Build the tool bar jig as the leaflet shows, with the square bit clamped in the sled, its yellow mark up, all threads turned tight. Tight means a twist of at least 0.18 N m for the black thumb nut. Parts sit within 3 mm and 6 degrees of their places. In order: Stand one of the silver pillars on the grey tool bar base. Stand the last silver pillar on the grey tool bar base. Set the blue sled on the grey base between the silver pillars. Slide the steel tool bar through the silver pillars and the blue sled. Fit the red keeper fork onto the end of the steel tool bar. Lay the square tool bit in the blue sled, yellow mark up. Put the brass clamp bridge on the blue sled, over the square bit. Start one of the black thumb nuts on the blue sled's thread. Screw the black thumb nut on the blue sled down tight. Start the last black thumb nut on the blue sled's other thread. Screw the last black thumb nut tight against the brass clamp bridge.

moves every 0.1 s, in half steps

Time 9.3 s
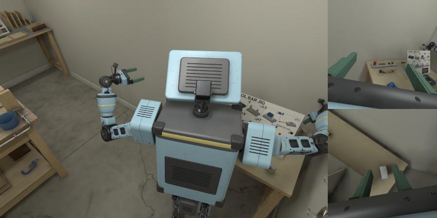C543 R719753474493593537599500517044e672705396 L452676519587509548548500412110e408732446

R501542496
R502524498
R500514498498500498500
R500506500
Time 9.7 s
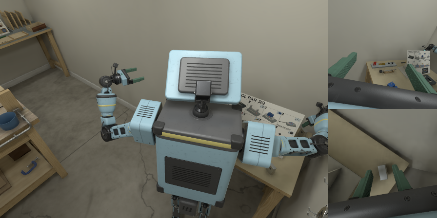C543 R719758473494593537599500517044e672707395 L451676519587509548548500412110e408732446

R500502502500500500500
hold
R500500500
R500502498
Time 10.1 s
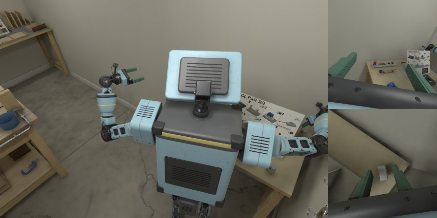C543 R719758473494593537599500517044e671707396 L451676519587509548548500412110e408732446

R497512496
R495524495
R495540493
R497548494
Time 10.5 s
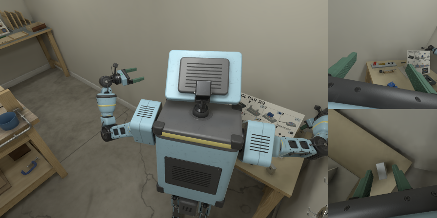C543 R719765472494593537599500517044e671709394 L451676519587509548548500412110e408732446

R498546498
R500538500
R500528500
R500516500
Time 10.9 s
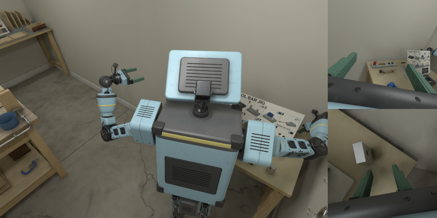C543 R718772472494593537599500517044e670712396 L451676519587509548548500412110e408732446

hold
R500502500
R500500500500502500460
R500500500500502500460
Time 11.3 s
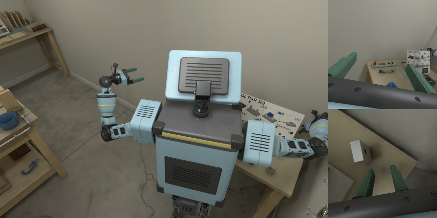C543 R718773472494593537599500516029e670712396 L451676519587509548548500412110e408732446

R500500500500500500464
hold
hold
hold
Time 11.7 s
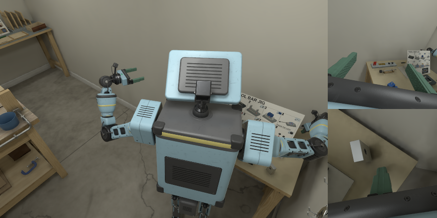C543 R718773472494593537599500516000e670712396 L451676519587509548548500412110e408732446

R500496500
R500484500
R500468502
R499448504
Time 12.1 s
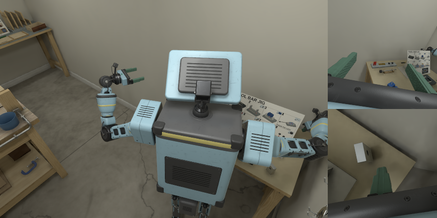C543 R718768472494593537599500516000e670711395 L452676519587509548548500412110e408732446

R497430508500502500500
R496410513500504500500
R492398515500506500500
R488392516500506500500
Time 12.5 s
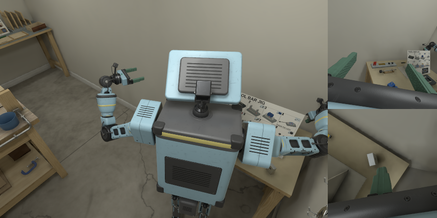C543 R717747475495593537599500513000e672704394 L451675519587509548548500412110e408732446

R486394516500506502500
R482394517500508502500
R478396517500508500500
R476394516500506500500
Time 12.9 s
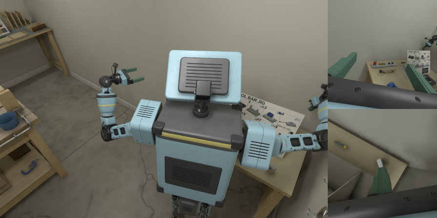C543 R713723479498593538600500507000e674698397 L452676519587509548548500412110e408732446

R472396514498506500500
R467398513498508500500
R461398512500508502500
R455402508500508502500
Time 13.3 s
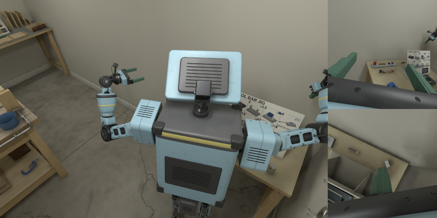C543 R705700481499593537600500501000e673691403 L452676519587509548548500412110e408732446

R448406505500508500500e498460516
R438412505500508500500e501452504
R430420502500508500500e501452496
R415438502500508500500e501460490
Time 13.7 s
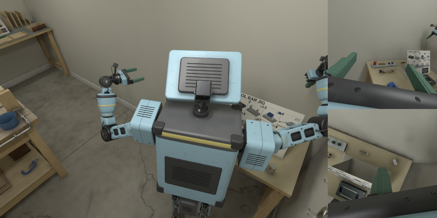C543 R691682482502593537600500495000e673681405 L451676519587509548548500412110e408732446

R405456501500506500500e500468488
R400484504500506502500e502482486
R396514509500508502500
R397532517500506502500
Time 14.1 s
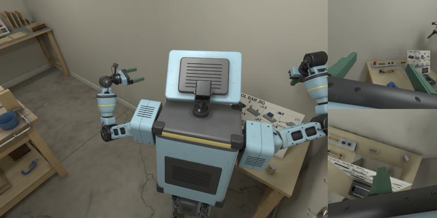C543 R668680483505593537599499489000e674677403 L451676519587509548548500412110e408732446

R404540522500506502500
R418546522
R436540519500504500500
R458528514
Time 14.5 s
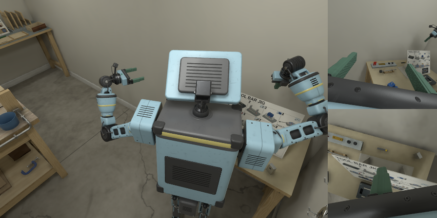C543 R652689487506593537599500485000e673680406 L451676519587509548548500412110e408732446

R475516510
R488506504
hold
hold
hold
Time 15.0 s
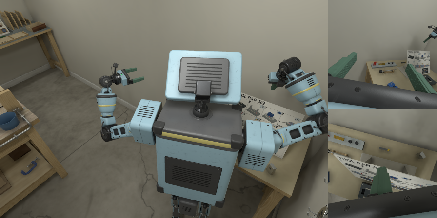C543 R649690488506593537599500485000e672681408 L451675519587509548548500412110e408732446

R512498512500500500510
R523496523500500500511
R545504530
R565516531500500500505
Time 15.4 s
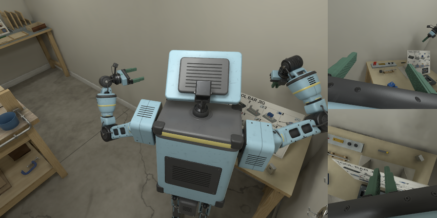C543 R655690492505593537599500486011e672681410 L451676519587509548548500412110e408732446

R579534527502498500500
R584548520504494499506
R585556512508492499500
R582560508512490498505
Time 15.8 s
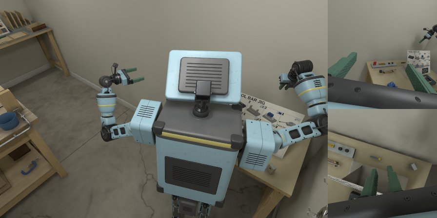C543 R672700497504592540599501489022e673684407 L451676519587509548548500412110e408732446

R579564505514486498500
R575566501514484498506
R570570498514486498500
R566572495514486500505
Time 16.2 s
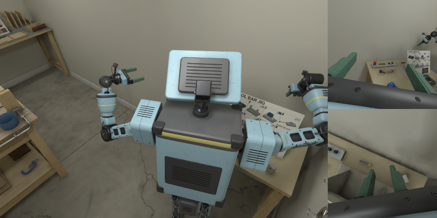C543 R689715498499587549600500501033e674689399 L451676519587509548548500412110e408732446

R563576491514484500500
R559578488514484500506
R552582482512486500500
R545586477510488501500
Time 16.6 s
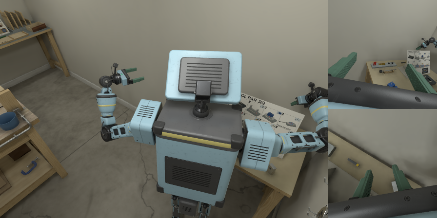C543 R702732495492582557599501512044e675694394 L451676519587509548548500412110e408732446

R536588471506492499500
R528588468504496499500
R513584466
R503574467
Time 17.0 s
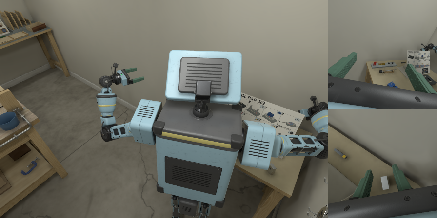C543 R708752488490580559599501516044e674699390 L451676519587509548548500412110e408732446

R497554476
R494536487
R495524495
R498514498
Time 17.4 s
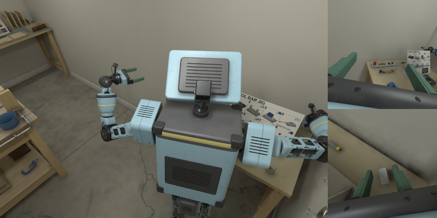C543 R707761485490580559599501516044e674701387 L451675519587509548548500412110e408732446

R500508500
hold
hold
hold
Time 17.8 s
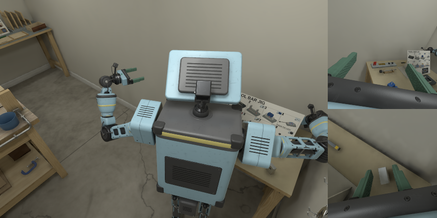C543 R707762485490580559599501516044e674701388 L451676519587509548548500412110e408732446

R498514498500502498500e500496500
R496528499
R498536498
R500542498
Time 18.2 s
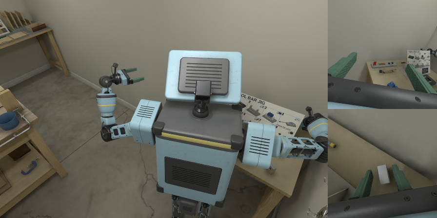C543 R706769484491580559599500516044e673702388 L451676519587509548548500412110e408732446

R500528500
R500514502500500500460
R500508500500500498460
R500504500500500498466
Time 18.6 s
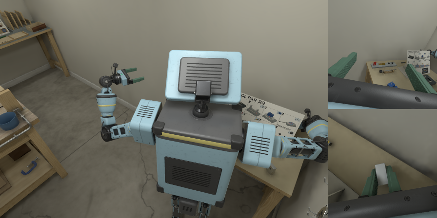C543 R707772485491580559599499515020e673704389 L451676519587509548548500412110e408732446

R500502500500500500500
hold
hold
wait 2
R500488500
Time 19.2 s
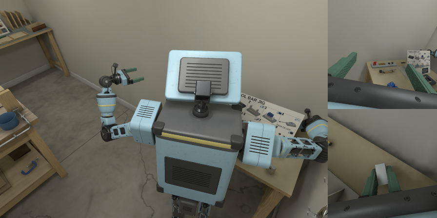C543 R706772484491580559599500516020e673704389 L451676519587509548548500412110e408732446

R500470500
R505444503
R509426507
R512408512
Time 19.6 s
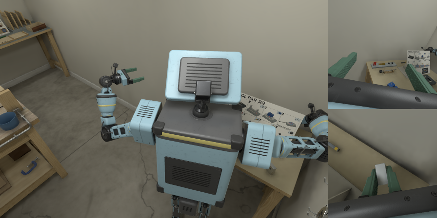C543 R708758486491580559599499516020e674700388 L451675519587508548548500412110e408732446

R511400519
R507394521
R499394522500502502500
R489394524
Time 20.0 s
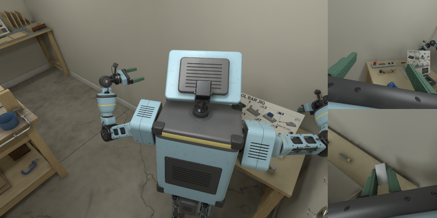C543 R709735490491580559599500515020e675695391 L452675519587509548548500412110e408732446

R479396525
R467400527
R459404526500502500500
R449408525
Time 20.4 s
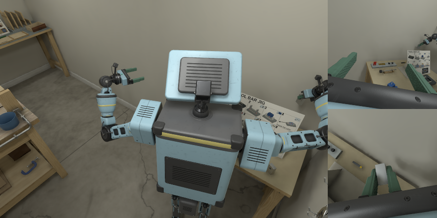C543 R701713496492580559599499514020e675690395 L452676519587509548548500412110e408732446

R437414525502502500500
R427424525
R420432522500502502500
R412440519
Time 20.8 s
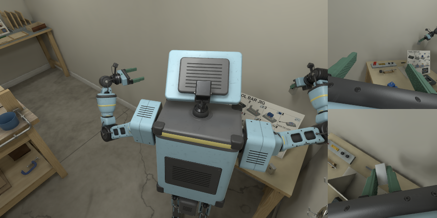C543 R685697501493580560599500512020e674687399 L452676519587509548548500412110e408732446

R407448515500502500500e498482516
R401458512500502500500
R396468509500502500500
R394476505500502500500
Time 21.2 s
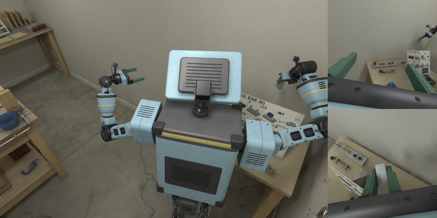C543 R663688503495580560600499510020e674684403 L451675519587509548548500412110e408732446

R393484501500502502500
R392492495
R393500489500502500500
R394510483
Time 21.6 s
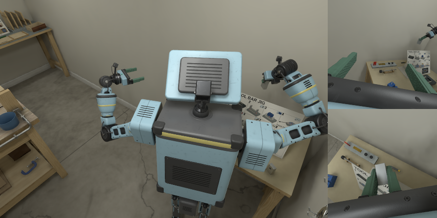C543 R639687501496580560600499508020e672683409 L452676519587509548548500412110e408732446

R396516479
R399522470
R404526465e493498521
R420526465
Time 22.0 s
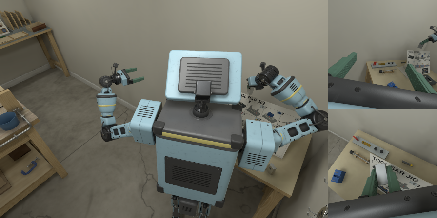C543 R617693494496580560600499508020e671683414 L451676519587509548548500412110e408732446

R437522469
R456516478
R474510486
R487504494
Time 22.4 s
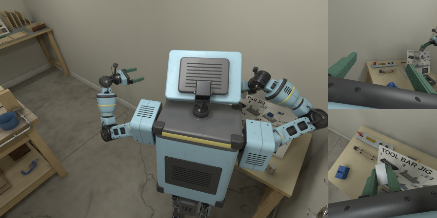C543 R609696490495580560600499508020e669684417 L451676519587509548548500412110e408732446

hold
hold
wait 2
B499503499
B498506498
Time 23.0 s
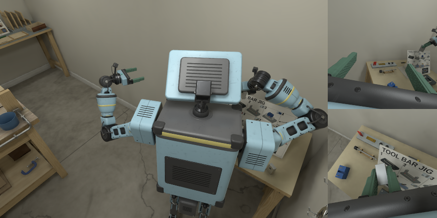C543 R609696490495580560600500508020e669684417 L452675519588509548548500412110e408732446

B498509497
B497511496
B497514495
B496517494
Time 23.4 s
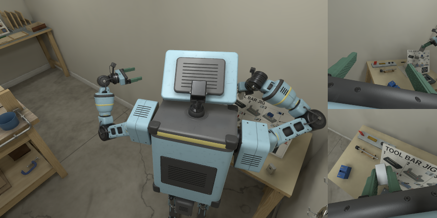C543 R605696489496580560600500507020e664684416 L448675520588509547547500412110e403732447

B495519493
B495522492
B494524491
B493526491
